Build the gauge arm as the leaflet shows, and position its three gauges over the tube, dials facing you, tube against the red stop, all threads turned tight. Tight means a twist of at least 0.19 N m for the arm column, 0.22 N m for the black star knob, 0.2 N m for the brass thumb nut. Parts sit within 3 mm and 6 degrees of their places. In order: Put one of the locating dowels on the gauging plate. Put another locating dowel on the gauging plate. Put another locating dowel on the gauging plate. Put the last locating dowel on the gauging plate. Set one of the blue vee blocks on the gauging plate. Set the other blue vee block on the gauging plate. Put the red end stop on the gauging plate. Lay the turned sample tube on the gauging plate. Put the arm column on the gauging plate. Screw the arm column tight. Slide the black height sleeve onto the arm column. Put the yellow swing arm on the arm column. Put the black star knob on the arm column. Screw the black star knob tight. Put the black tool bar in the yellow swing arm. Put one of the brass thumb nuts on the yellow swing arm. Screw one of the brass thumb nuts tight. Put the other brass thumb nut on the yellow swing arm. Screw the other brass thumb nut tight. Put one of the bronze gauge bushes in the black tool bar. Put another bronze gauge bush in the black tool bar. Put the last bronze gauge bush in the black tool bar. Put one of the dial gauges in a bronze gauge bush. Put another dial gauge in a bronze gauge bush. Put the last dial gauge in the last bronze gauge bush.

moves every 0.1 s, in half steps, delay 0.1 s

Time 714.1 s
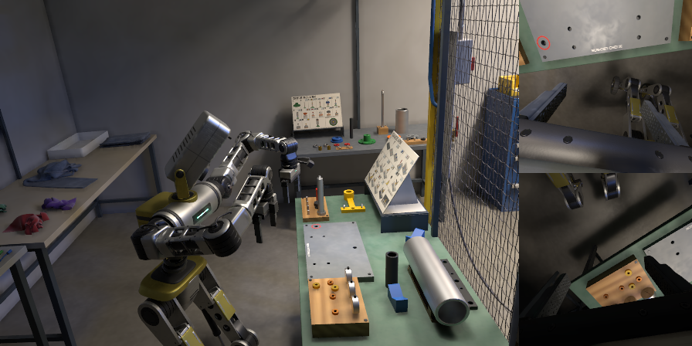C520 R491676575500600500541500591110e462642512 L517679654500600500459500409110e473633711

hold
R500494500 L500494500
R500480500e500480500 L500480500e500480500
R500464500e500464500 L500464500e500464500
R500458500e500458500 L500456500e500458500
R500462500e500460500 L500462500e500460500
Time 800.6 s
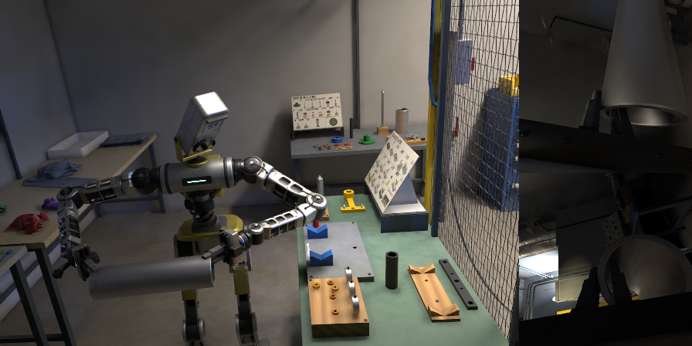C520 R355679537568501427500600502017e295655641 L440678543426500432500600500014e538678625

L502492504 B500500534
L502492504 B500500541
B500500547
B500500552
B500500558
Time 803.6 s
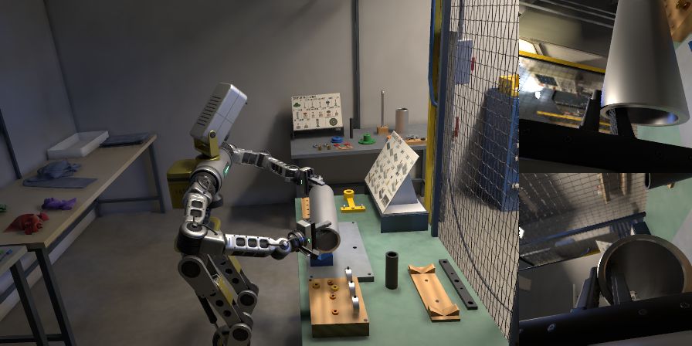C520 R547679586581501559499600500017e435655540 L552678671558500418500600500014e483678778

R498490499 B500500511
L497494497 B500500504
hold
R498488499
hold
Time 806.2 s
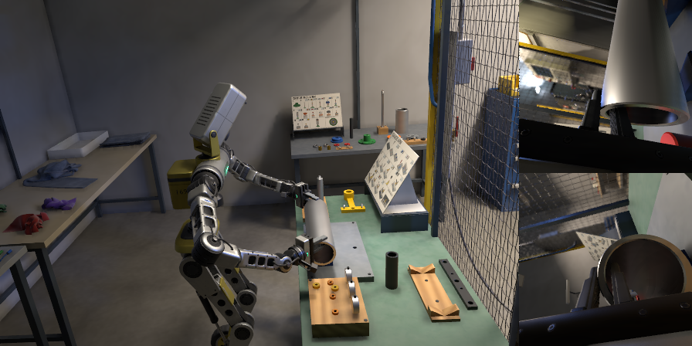C520 R544704605579501561499600500017e444669543 L547704690559500419500600500014e458695779

R499498510 L498502509
R498498512 L499502510
R498498509 L498502509
R498498506 L498502506
R499498502
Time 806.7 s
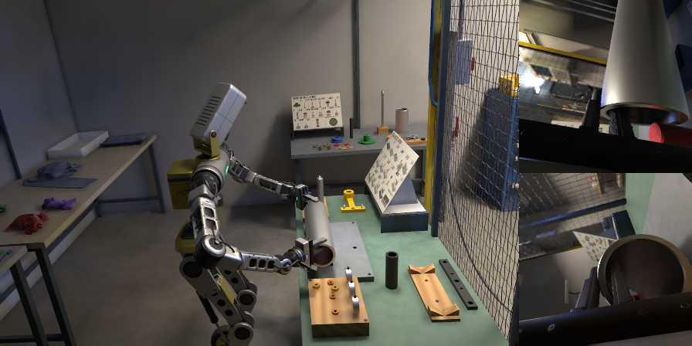C520 R544708608579501561499600500017e445672544 L547707692559500419500600500014e456696779

hold
hold
hold
R497502500500500500523 L499504502502498501523
hold
L499504502
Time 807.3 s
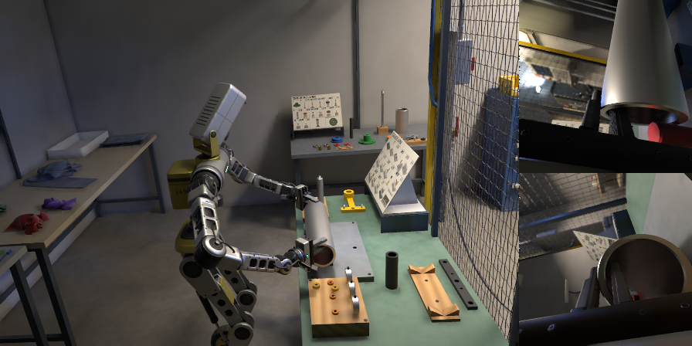C520 R544707608579500562499600500025e445672545 L547708693559499419501600500019e456697778

hold
R499506489 L501504508
R496504473 L501502527
R496500455 L501504548502500501500
R496498442496500502500 L505508569505500504500
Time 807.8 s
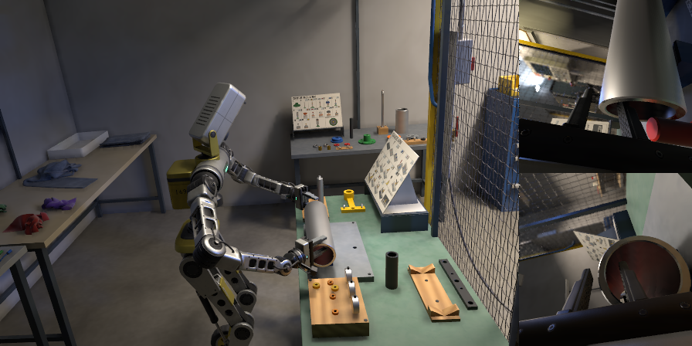C520 R544708605579501562499600500040e445671544 L547708695560500420500600500037e455696779

R495486444489500507500 L507504563508498509500
R495462459481498510500 L509488536513498513500
R494454476475498511500 L511480512517498514500
R493466486475498511500 L517486501518498515500
R494476492477498512500 L518492497520498517500e548430517
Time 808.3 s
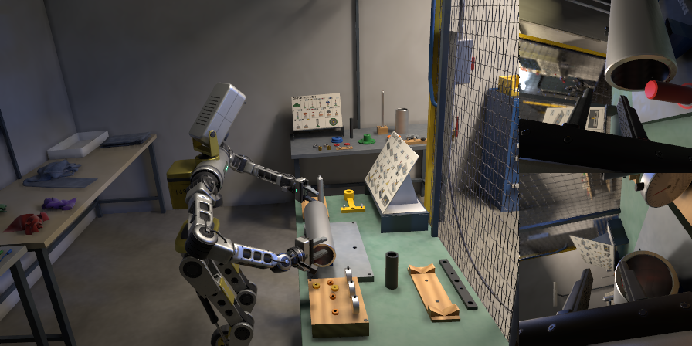C520 R543703594578511562494599489040e440659541 L548707707560511421493599508037e456683788

R494482492478498510500 L515494497518498515515e545432512
R492486494482498509500 L510498501517498514500e536436510
R492492494482498509500 L507504504516498516500
R494494492482498509500 L506504505514498514500
R492494491482498509500 L503504505515498513500
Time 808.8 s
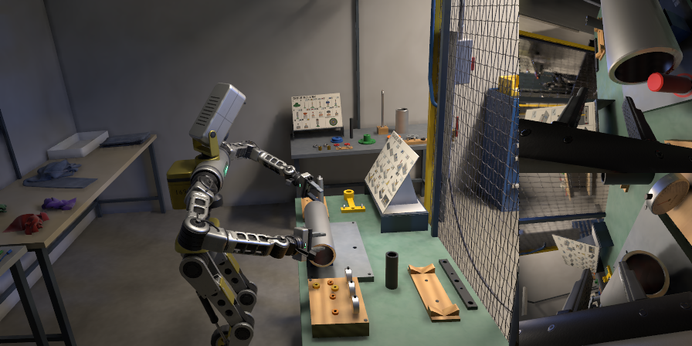C520 R540697591575532558485593467040e436651540 L552706707558534426477594526052e468665791

R489496488481498510500 L502508507518498515500e531436494
R489496488481498510500e494490501 L504508508517498517500e529440490
R487496487477496512500e496492499 L501510514519498518500e526442488
R484496482470496514500e494494501 L499510520525496521500e520450488
R480496478467498514500e489488501 L494512523529496524500
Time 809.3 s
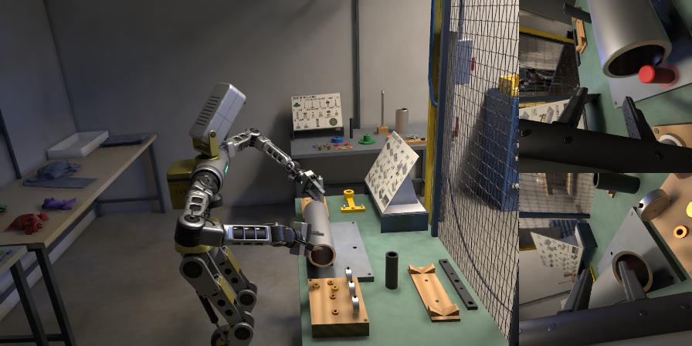C520 R538696588570549552478584450040e433648539 L553708709553553434464585539052e475648790

R478492476466498516500e490490499 L493510528529496527500
R475490477466498516500 L491504529528496526500
R475486474466498516500 L486502530528496526500
R472480477467496517500 L482496531529496524500
R473474480467496517500 L480492533529496524500e511486491
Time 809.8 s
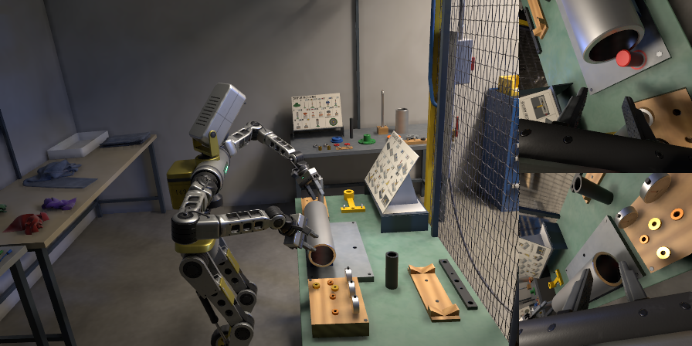C520 R532694583561571536470563428040e431646540 L551710716541577451447564556052e479640787

R472466484466496516500 L479484532529496524500e509488492
R469458490466496516500 L476478532528498526500e509476489
R467444499469498516500 L473466527526498525500e514470483
R467430509470498514500 L468454523528496526500e513464482
R471430513474496512500 L463442516529496524500
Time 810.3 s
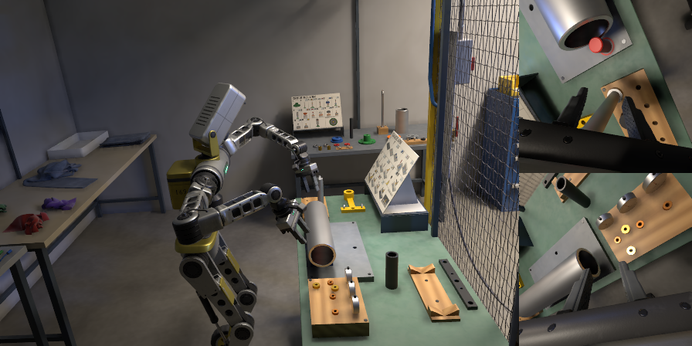C520 R523683578547588510465530411040e434646539 L544705725520595478432530567052e481634784

R480448512484498510500 L458428504528498523500
R489470509492498506500 L460430492522498521500
R495488506 L466448490514498514500
L480470493506500508500
R500500503500500500500 L491488495503500503500
